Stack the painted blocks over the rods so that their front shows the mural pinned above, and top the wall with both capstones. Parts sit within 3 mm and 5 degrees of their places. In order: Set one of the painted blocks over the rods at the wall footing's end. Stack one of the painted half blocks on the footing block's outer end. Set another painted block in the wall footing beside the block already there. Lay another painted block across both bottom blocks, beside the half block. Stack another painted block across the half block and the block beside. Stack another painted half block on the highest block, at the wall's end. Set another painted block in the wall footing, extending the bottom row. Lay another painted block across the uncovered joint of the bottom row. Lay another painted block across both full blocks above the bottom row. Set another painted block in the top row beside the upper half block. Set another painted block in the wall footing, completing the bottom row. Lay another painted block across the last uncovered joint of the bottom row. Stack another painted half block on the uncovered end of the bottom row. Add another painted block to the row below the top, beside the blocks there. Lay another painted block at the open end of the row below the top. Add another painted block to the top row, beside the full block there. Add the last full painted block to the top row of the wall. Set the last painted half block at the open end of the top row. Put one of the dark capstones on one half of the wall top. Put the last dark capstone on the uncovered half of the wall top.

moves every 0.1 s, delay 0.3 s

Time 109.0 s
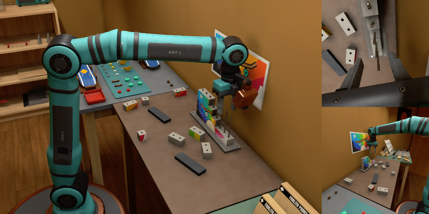C532 R559662506501600499588500548050

R462501555498470497500
R463508556498471497500
R464514557498472497500
R465518557499472497500
R467522557500473497500
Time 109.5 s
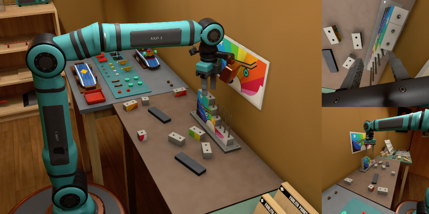C532 R544657528506600495558500582050

R469525558500474497500
R471527558500474497500
R473529558500474497500
R475530558501475497500
R477531559501475497500
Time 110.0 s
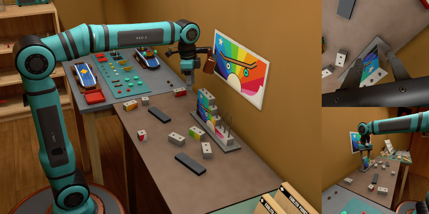C532 R530665553513599497520501598050

R481532558502476497500
R485531556502477497500
R490527549502480498500
R493522541502483498500
R496516529502488499500
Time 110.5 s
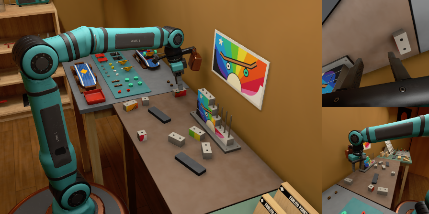C532 R520679578518598502482501598050

R498510518501493499500
R500505509
hold
R500500500501499500500
hold
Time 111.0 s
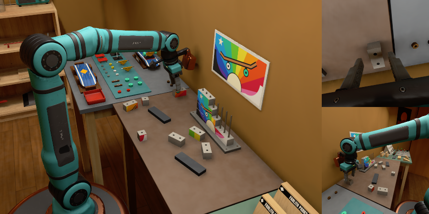C532 R518687593519598507462501593050

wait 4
R500499499
R501499498
hold
hold
hold
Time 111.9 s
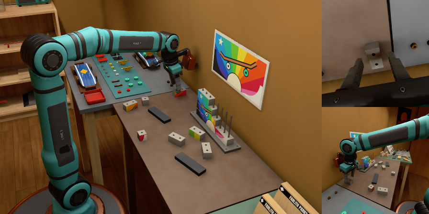C532 R518688594519598508461500592050

R499507499
R499515499
R499519499
R499515499
R499509499
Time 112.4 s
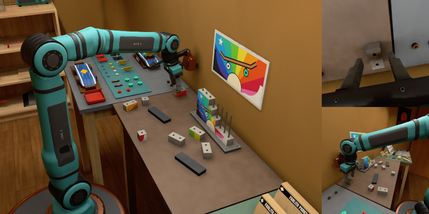C532 R518689593519598508461500592050

hold
hold
R499499499500501500460
R499498499500501500460
R500498499500500500460
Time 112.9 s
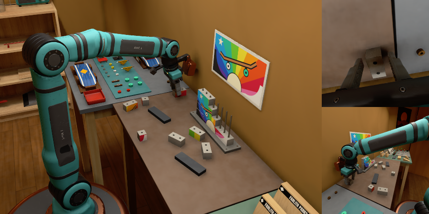C532 R518694593519598508461500592050

R500498499500500500470
hold
hold
hold
hold
hold
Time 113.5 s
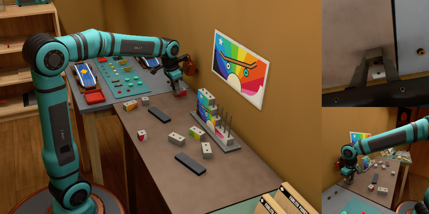C532 R518694593519598508462500592029

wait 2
R499491497500501500500
R500482494500503500500
R502467483500509500500
R505455472500515499500
R507448461500520499500
R510446456500524500500
R512449452500527500500
R515453449499529500500
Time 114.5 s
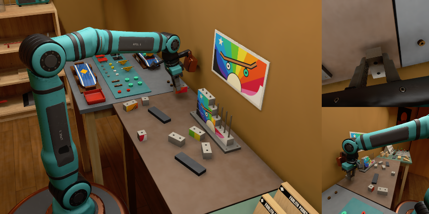C532 R519685588520598506470500595029

R518458447499530500500
R520462445499531500500
R523468444499532500500
R525473443499533499500
R528480442499533500500
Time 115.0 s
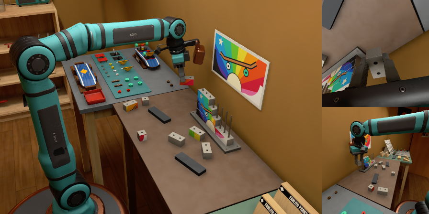C532 R525664568521598498510500600029

R530486441499533500500
R532491441499533500500
R534497442499533499500
R536501444499531499500
R536505447499529500500
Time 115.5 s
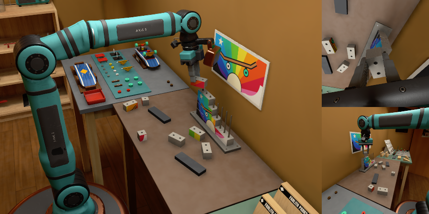C532 R536653543517598489556500583029

R533507454499525500500
R528508462499520500500
R520507473499514500500
R513505482500509500500
R507502491
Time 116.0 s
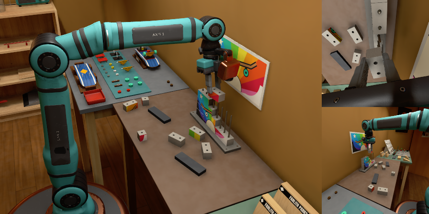C532 R551654520510598482587500550029

hold
hold
hold
hold
hold
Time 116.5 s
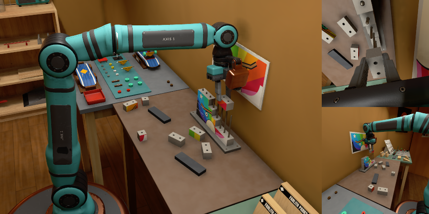C532 R557656512507598481593500537029

R498499501
hold
hold
R498498501
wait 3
R499505500
R499511500
R499513499
R499513499
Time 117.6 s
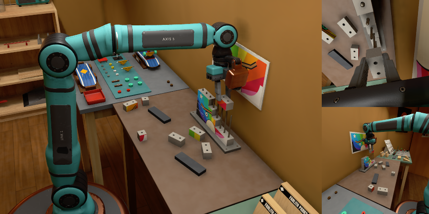C532 R557656512507598481593500538029

R499518500
R498526500
R499536500
R498542500
R499542500
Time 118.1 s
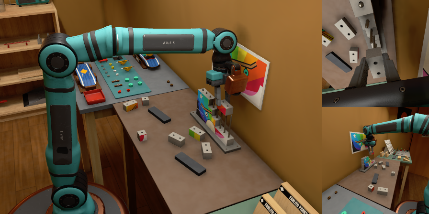C532 R557662512507598481593500538029

R498536501
R499524501
R498512501
hold
R498500501500500499521
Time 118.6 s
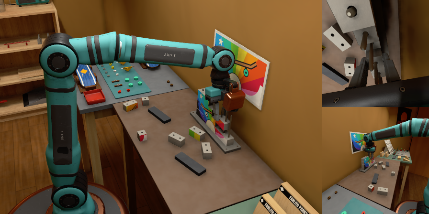C532 R557680512507598481593500538029

hold
hold
hold
hold
hold
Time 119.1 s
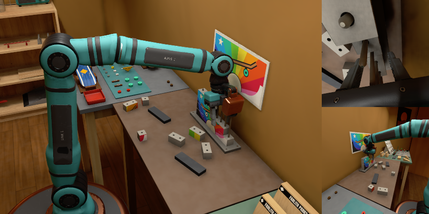C532 R557683512508598481593500537050

R499490500
R499479500
R499460500
R498447500500497501500
R491445501501486501500
R482454503503473502500
R468470503504464503500
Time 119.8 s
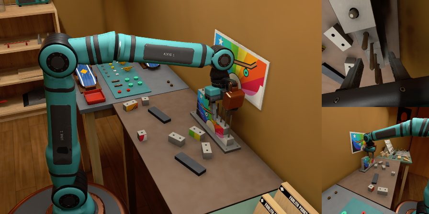C532 R557675512508598481593500538050

R457486502504461503500
R448501500504461504500
R443511498503462504500
R440518498503464504500
R438523497502466504500
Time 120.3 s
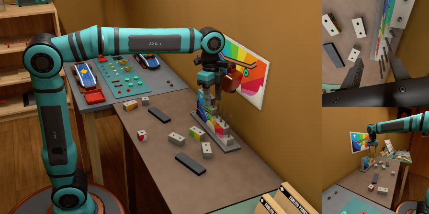C532 R546660513511599489568500573050

R436526497502468504500
R436528497501469504500
R436529497501470504500
R436529496500471504500
R436529495500473504500
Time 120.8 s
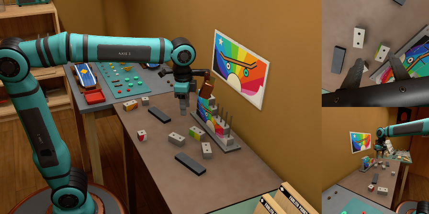C532 R520670512508600498521500598050

R438528496499474504500
R445524496499478504500
R455520497500482503500
R468513497500487502500
R479508498500492501500
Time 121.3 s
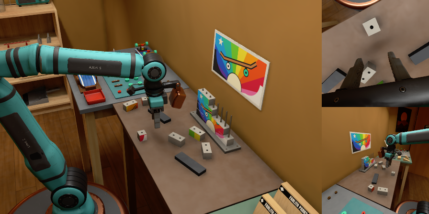C532 R492683511503600500479500598050

R489504499500496501500
hold
hold
R499499500
hold
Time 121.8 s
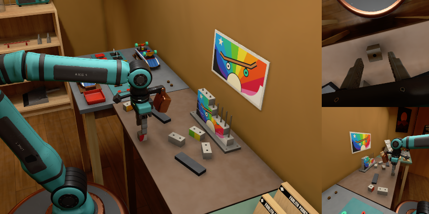C532 R481688510500600500463500593050

R499500500
R500508499
R500517499500499500500
R499520499
R499516500
R499508500
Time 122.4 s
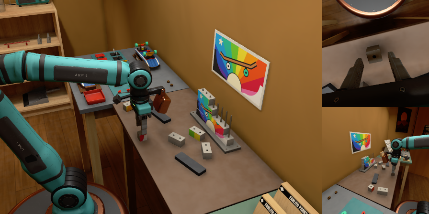C532 R481689510500600500463500593050

hold
hold
R500500499500500500460
R500500499500500500460
R500500499500500500460
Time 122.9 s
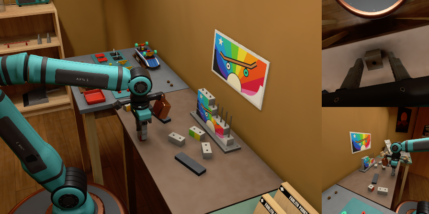C532 R481695510500600500463500593050

R499499500
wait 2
R502492499500502500500
R506484498500505500500
R519475496500514500500
R532470494500524500500
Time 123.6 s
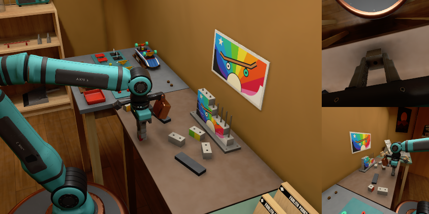C532 R481695510500600500463500593029

R545467493500531500500
R552466492500533500500
R556466492499533500500
R558466492499533500500
R559467492499532499500
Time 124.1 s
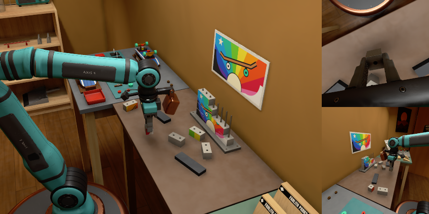C532 R490685508500600500486500599029

R560468491500532499500
R560470491500532499500
R562471491500532500500
R562473492500531500500
R563475492500531500500
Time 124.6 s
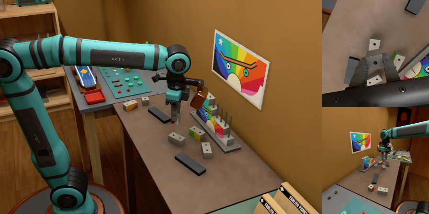C532 R516670505500600500536500593029

R562478492500531499500
R560482491500530499500
R552487493500527499500
R543492494500522500500
R530497496500516500500
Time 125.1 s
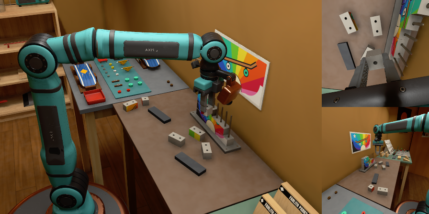C532 R544659501500600500575500566029

R519500497499510500500
R508501499
R502500500500502499500
hold
hold
